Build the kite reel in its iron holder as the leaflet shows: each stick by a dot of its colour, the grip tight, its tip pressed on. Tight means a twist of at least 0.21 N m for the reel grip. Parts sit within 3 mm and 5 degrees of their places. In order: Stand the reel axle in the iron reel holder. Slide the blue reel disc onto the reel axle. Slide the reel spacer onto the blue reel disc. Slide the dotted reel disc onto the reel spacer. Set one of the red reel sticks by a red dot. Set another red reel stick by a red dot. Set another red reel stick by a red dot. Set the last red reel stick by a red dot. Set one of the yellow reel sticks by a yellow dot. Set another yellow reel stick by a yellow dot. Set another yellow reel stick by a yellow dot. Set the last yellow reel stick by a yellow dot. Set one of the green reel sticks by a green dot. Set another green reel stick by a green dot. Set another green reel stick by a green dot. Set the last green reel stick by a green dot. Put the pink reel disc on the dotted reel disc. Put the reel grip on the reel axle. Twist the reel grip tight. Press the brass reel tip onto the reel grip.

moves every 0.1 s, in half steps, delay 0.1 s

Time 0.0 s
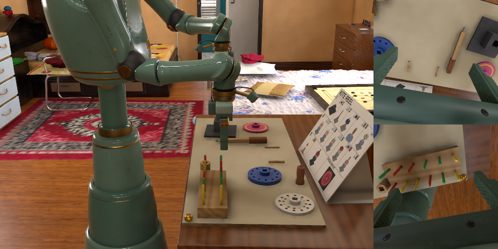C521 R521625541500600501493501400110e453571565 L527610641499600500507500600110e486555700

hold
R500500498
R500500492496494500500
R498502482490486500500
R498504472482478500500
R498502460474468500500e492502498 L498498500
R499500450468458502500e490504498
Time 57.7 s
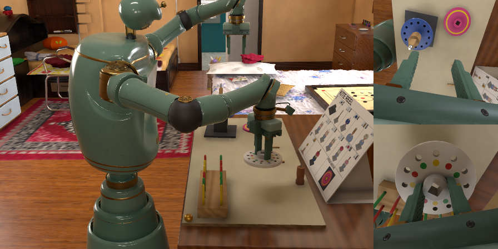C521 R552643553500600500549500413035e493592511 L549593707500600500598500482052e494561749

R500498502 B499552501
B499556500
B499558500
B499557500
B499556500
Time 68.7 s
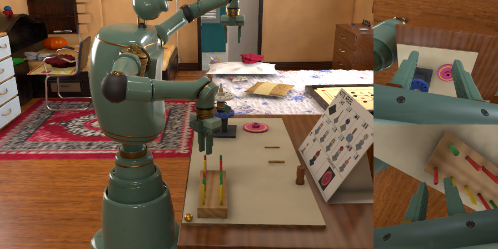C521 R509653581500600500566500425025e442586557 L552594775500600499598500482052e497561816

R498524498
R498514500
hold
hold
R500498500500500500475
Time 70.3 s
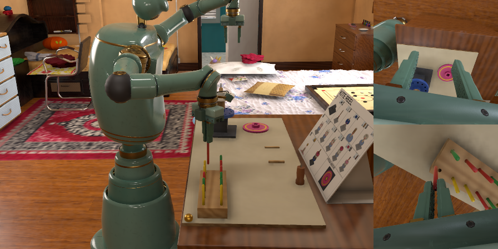C521 R513643588500600500566500425007e447586557 L552593775500600500598500482052e497561816

R559466589
R551466590
R545466592e596488533
R537466596
R529464598
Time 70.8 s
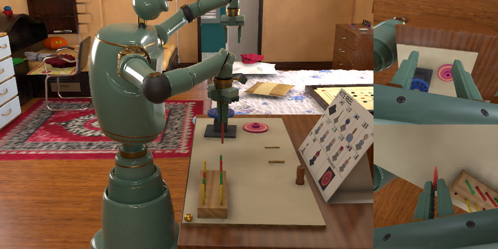C521 R527634612500600500566500425006e474588563 L552593775500600500598500482052e497561816

R521466600
R513464602
R503464604
R499464604
R495464604
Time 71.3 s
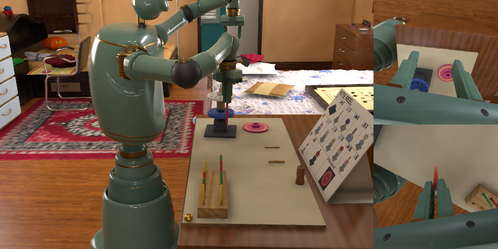C521 R532624639500600500566500425006e496580577 L552594775500600500598500482052e497561816

R493466602
R495466602e553468580
R495464602e547468584
R495464602e539462588
R495468596e531468584
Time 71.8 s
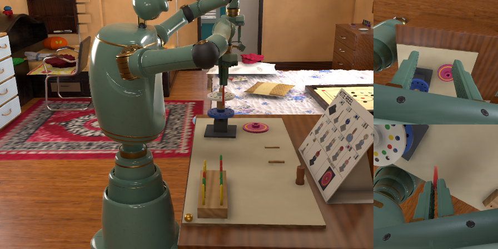C521 R531615667500600499566500425006e511570598 L552594775500600500598500482052e497561816

R493476582e523474574
R497486558e514486554
R498500532e508498530
R498508512e506508514
R500510502500500500500
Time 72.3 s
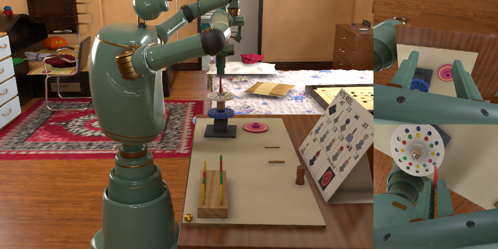C521 R530610686500600500566500425006e516564615 L552594775500600500598500482052e497561816

R500506500
hold
hold
hold
hold
hold
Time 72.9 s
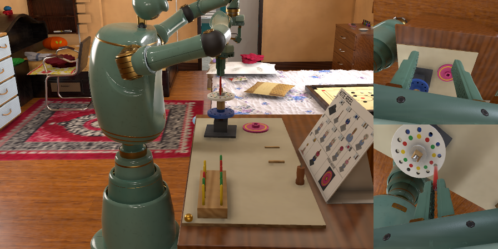C521 R530611686500600500566500425006e517565615 L552594775500600499598500482052e497561816

R498508498502500498500
R496516498
R496518498
R498518498
R498520500
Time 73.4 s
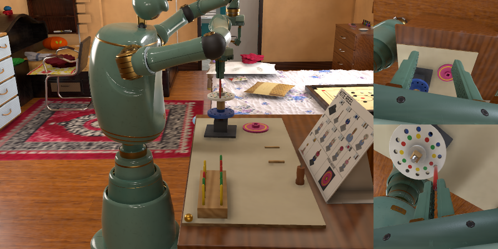C521 R529615686500600500566500425006e517567614 L552594775500600499598500482052e497561816

R498522500
R498538500
R500556498
R500562498
R500558500e506554498
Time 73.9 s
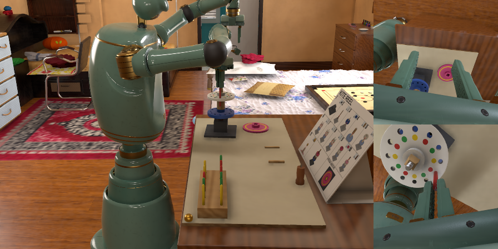C521 R530626686500600500566500425007e518574614 L552594775500600499598500482052e497561816

R498544500e504542498
R498528500
R498520500
R498518500
hold
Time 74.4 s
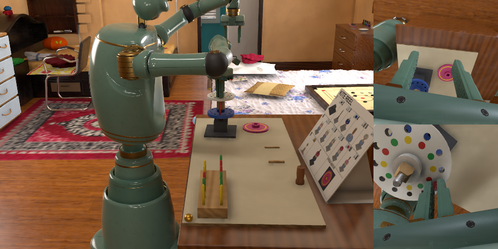C521 R529635686500600500566500425007e519583614 L552593775500600499598500482052e497561816

R500502500
hold
hold
R500502500500500498514
R500502500500500498509
hold
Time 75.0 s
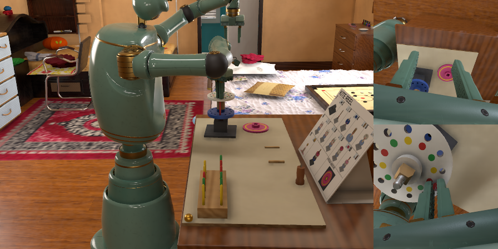C521 R530636686501600500566499425019e519583614 L552594775500600500598500482052e497561816

R498502500
R498488500
R498466500
R500462480
R499478442
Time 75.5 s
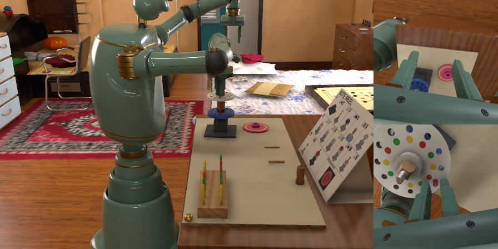C521 R529632685501600500566500425015e519581614 L552594775500600499598500482052e497561816

R501496412e469510420
R503510398
R501516396500500502500
R501518394
R499518394
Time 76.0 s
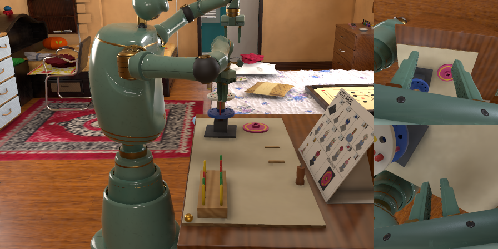C521 R530633661501600501566500425015e510582593 L552594775500600499598500482052e497561816

R499518394
R497516394e429524431
R495516396
R493518394498500500503
R491518396
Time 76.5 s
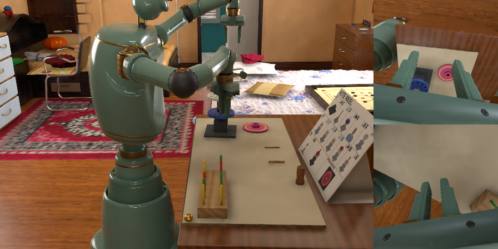C521 R530637633501600501566501425015e492588573 L552594775500600499598500482052e497561816

R489516396
R487516396498500500503
R485516396498500500505
R483516398
R483516396
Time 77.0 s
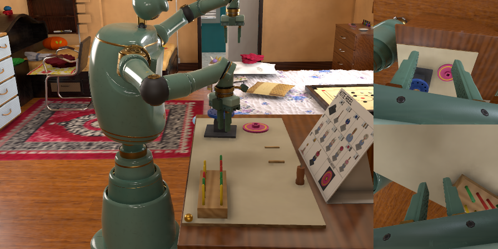C521 R527642604501600501566500425023e470590562 L552594775500600499598500482052e497561816

R483518400
R483516400
R481514400
R483516414498500500503
R487518434
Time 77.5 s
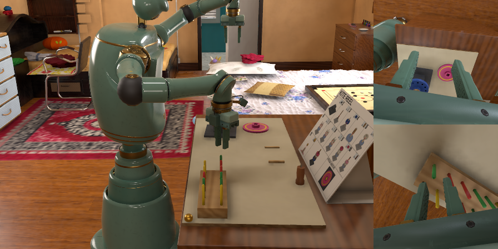C521 R523647577501600501566500425023e453588558 L552594775500600499598500482052e497561816

R492516460
R496514484
R498510496
R500506500
hold
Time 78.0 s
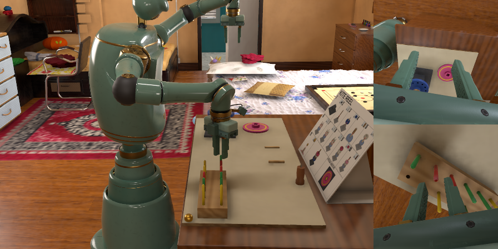C521 R521651570501600500566500425026e450588557 L552594775500600499598500482052e497561816

hold
hold
R500514502
R502528500
R502530500500502502500
R500522500
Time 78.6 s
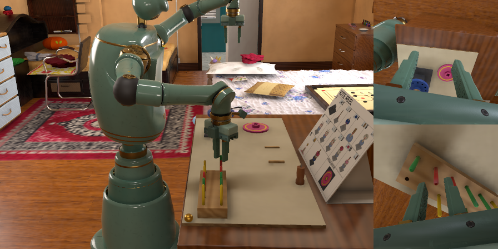C521 R522654570501600500566500425026e450589557 L552594775500600499598500482052e497561816

R498512500500500500500
R498504500
hold
R500498500500500500473
hold
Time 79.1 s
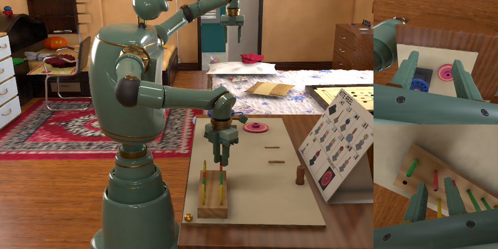C521 R522657570500600500566500424026e451589558 L552593775500600500598500482052e497561816

hold
hold
R498496500
R498478500
R500454500
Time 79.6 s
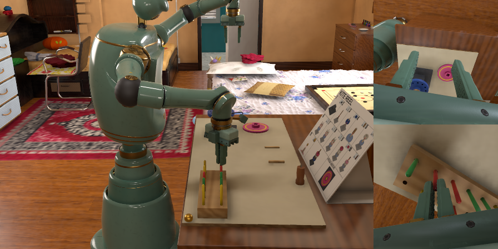C521 R522657570500600500566500424007e451589558 L552594775500600500598500482052e497561816

R500434502
R500420504
R502410512
R504410528
R511430560
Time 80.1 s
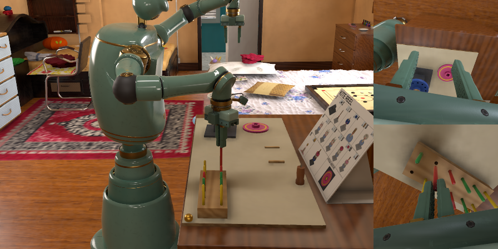C521 R522639571501600500566500424007e450587557 L552594775500600500598500482052e497561816

R517454586
R519470598
R517474604e560494511
R517476604
R517476602
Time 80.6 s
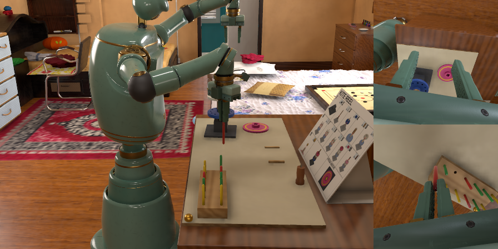C521 R526626593500600500566500424007e463586559 L552594775500600500598500482052e497561816

R517478602
R517476600
R517476602
R517476604
R517476602
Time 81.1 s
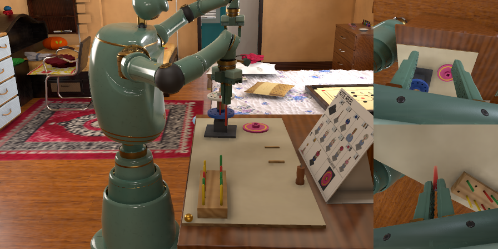C521 R530620620500600500566500424007e484582568 L552594775500600500598500482052e497561816

R517476600
R517476600
R517476602
R517476602
R519476604e555480580
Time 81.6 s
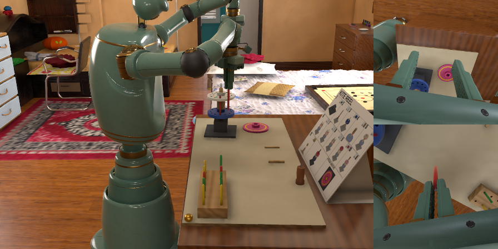C521 R535614648499600499566500424007e503574585 L552594775500600500598500482052e497561816

R519474602e549480584
R517476602e541478586
R517476602e535476592
R517476600e529480594
R517482600e523486594
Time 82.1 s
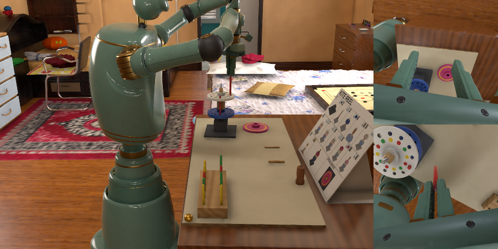C521 R540607676499600499566500424007e515566609 L552593775500600500598500482052e497561816

R517492592e517494588
R513512564
R506532532502500498500
R504532510
R502520502
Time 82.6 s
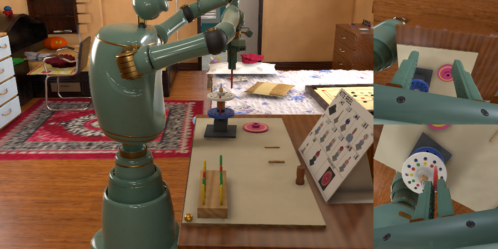C521 R543608696500600499565500424007e520566628 L552594775500600499598500482052e497561816

R500508500
R498504500
R498502498
hold
hold
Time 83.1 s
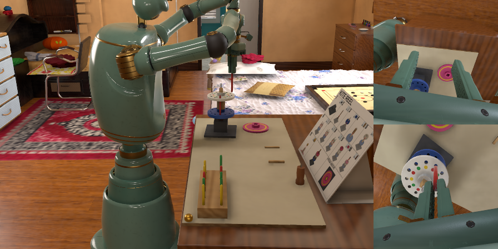C521 R543611696500600500566500424007e520569628 L552594775500600499598500482052e497561816

hold
R498508500
R496516500
R496518498
R498516498
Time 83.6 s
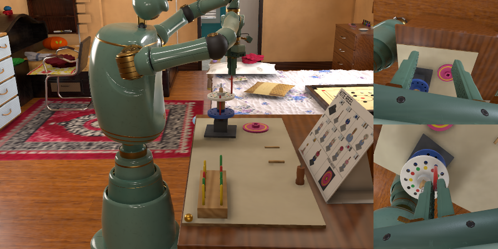C521 R543614696500600500565500424006e520570628 L552594775500600499598500482052e497561816

R498518500
R498524500
R498540500
R500556500e506546498
R500562500e506552500
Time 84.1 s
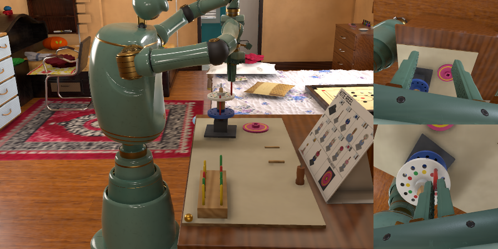C521 R543622696500600500566500424007e521575627 L552594775500600499598500482052e497561816

R498558500e504546500
R498542498
R498528498
R498520500
R500518500
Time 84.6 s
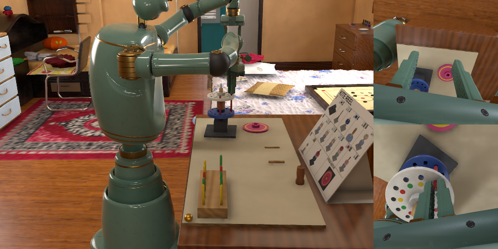C521 R543634696500600500565500424007e522585626 L552593775500600499598500482052e497561816

hold
hold
R498500500
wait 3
R498500498500500500514
R498500498500500500509
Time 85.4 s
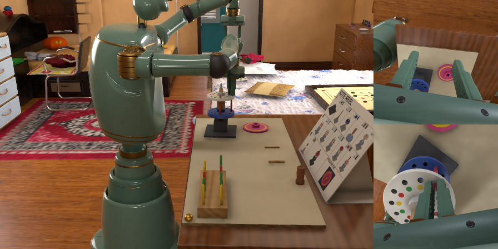C521 R543636696500600500565500424006e522587626 L552594775500600499598500482052e497561816

hold
hold
R500488500
R500462500
R496458478
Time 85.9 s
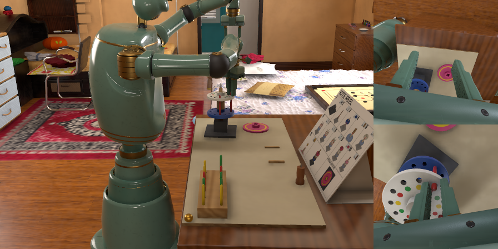C521 R543635696500600500565500424015e522586626 L552594775500600499598500482052e497561816

R487478436
R483500404500500500503e479506408
R483510392e471518400
R481514390e463518400
R479514390e455516402
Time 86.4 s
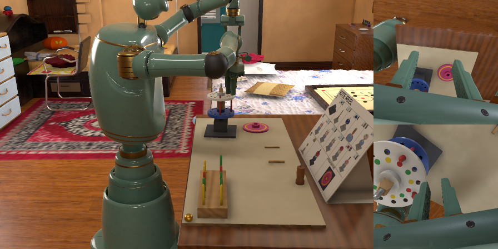C521 R540631678501600501565500424018e518584609 L552594775500600499598500482052e497561816

R479514390e447516406
R481516390e441516413
R481516390498500502504e435516419
R481516390
R481514388
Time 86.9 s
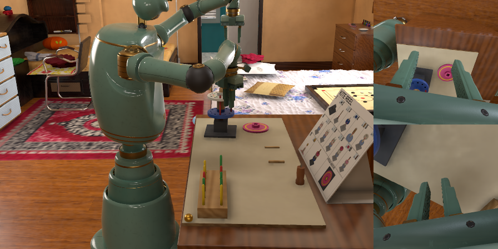C521 R535635648500600500565500424022e503589584 L552594775500600499598500482052e497561816

R479514390
R479516388
R481516388
R481514390498500500503
R481514390
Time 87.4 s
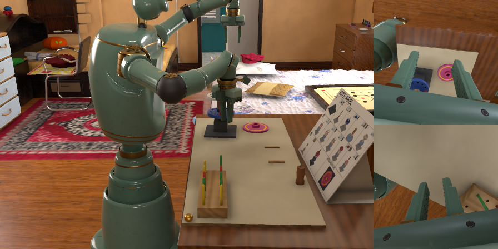C521 R530639619500600500566500424022e480591566 L552594775500600499598500482052e497561816

R481514390
R481514390
R481514390
R481514390
R479514390
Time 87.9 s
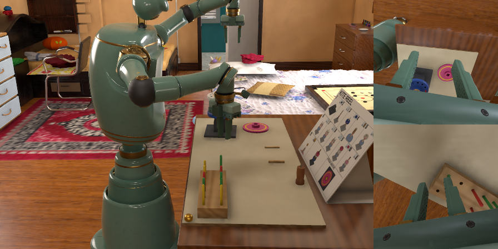C521 R526643589500600500566500424025e459590559 L552594775500600499598500482052e497561816

R481514394
R483514404
R485514424
R492514450
R496516476
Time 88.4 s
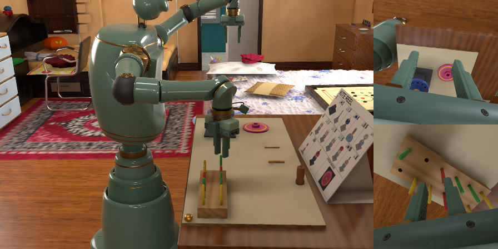C521 R521647562500600500565500424025e449587557 L552593775500600499598500482052e497561816

R498512492
R500506500
R500504502
hold
hold
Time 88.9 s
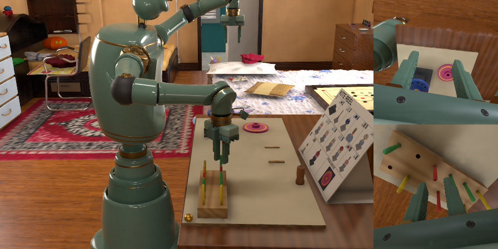C521 R521650559500600500565500424025e448588557 L552594775500600499598500482052e497561816

R498498500
hold
R500508500
R500524502502498500500
R500532502
R500528500
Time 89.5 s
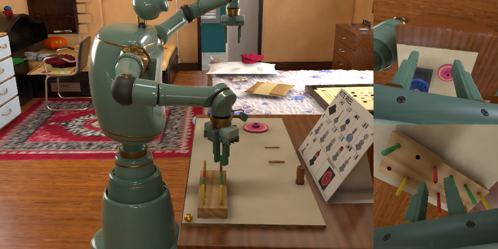C521 R521653559500600500566500425025e449588557 L552594775500600499598500482052e497561816

R500518500
R498508500
hold
hold
R500498500500500500474
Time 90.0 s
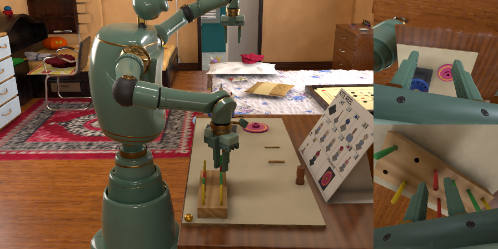C521 R521657559500600501566500425025e449589557 L552594775500600500598500482052e497561816

hold
hold
hold
R500488500
R500466500
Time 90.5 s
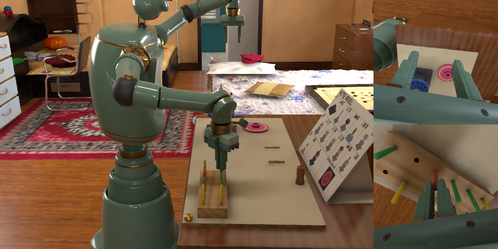C521 R521657559500600501566500425007e449589557 L552594775500600500598500482052e497561816

R498442500
R498426500
R502414508
R504408522
R508420546
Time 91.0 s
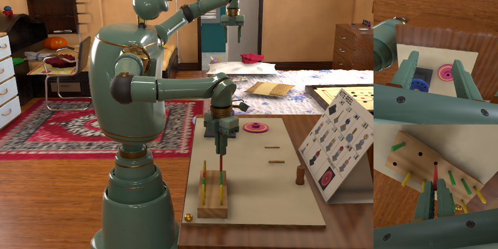C521 R521641560501600500566500425006e448586557 L552593775500600500598500482052e497561816

R513446576
R517466596
R519476604
R519478606
R517478606e562496513
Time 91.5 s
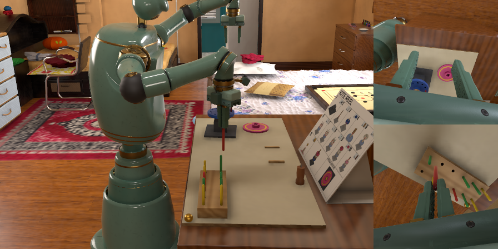C521 R525627580500600500566500425006e457587558 L552594775500600500598500482052e497561816

R517478606
R517478604
R517480604
R515478604
R511478604
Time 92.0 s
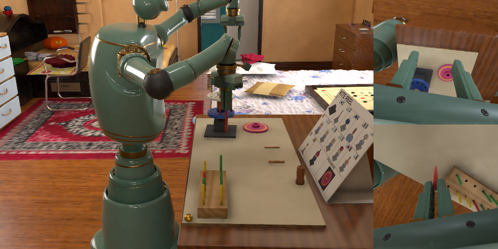C521 R529621608500600500566500425006e475585564 L552594775500600500598500482052e497561816

R507478604
R503476604
R499476604
R495478604
R493478606
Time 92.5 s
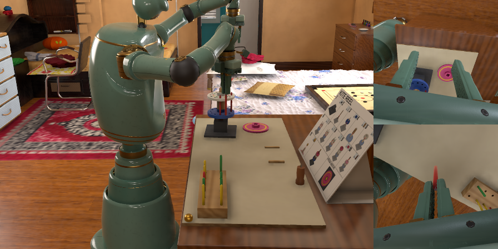C521 R531615636500600500566500425006e495578576 L552594775500600500598500482052e497561816

R489478604e559474571
R485476604e553476572
R481476604
R479478600
R477478602
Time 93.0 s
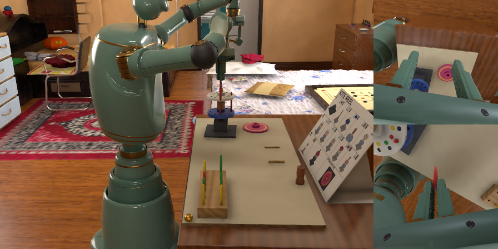C521 R528609665500600499566500425006e510569596 L552594775500600500598500482052e497561816

R475478602e529470586
R475480600e525480592
R477486600
R483500582
R488524550
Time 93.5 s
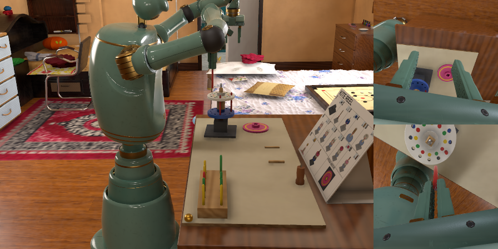C521 R521604692499600499566500425006e517561621 L552594775500600500598500482052e497561816

R494534524
R498526506
R500514500
R500506500
R500502500
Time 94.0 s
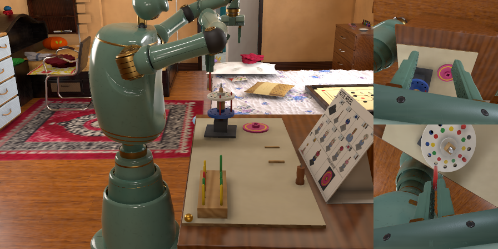C521 R519610699500600500566500425006e519565627 L552594775500600500598500482052e497561816

hold
hold
hold
R500508500
R500518500
R500520500
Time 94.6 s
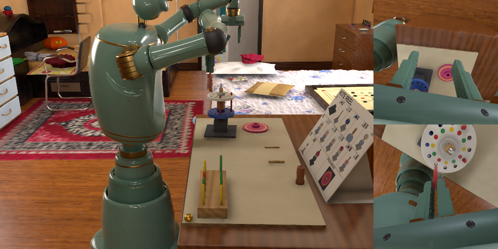C521 R520611699500600500566500425006e519565627 L552594775500600499598500482052e497561816

R500518500
R500518498
R498522498e504522498
R498538500e508538498
R498554500
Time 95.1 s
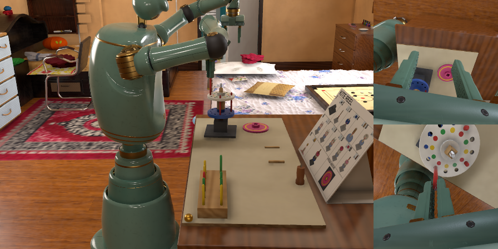C521 R520617699500600500566500425006e520570626 L552594775500600499598500482052e497561816

R500562500
R500560500
R496548498
R498532498
R500522500
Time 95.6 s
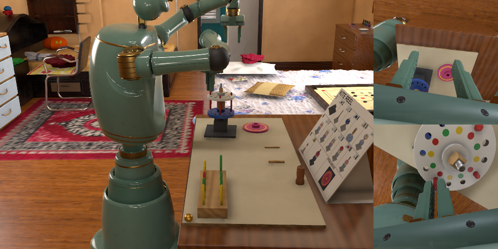C521 R520632699500600500566500425006e522581626 L552593775500600499598500482052e497561816

R500520500e500522500
R498512500500500498500e500516500
hold
hold
hold
